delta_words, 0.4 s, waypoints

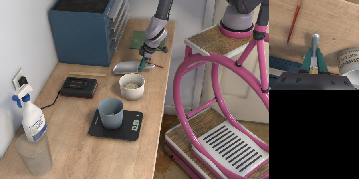R 9 1020 1310, -30 95 11, -4 10 -99, 16. Camera 1061, -1 67 75, 100 2 0

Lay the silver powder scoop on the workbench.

R right 1 down 21 away 4 tipaway 2 ccw 2 tipleft 2 close 16
